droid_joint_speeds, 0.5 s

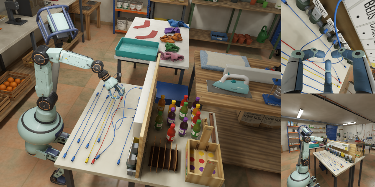R joints -7 -15 105 -20 37 89, 525 7 192, 66 -11 -74, 21 -92 32, 20, tips 0 -18 133, 15 9 132, -16 9 133. Torso joints 30. Base. Camera 792 -1214 1165, -9 79 -60, 98 17 8

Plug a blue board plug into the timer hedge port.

[0.35, 0.20, -0.15, -0.16, 0.36, 0.76, 0.86, 0.000, 0.000, 0.000, 0.000, 0.000, 0.000, 0.000, 0.000, 0.000, 0.000, 0.000, 0.000, 0.000]
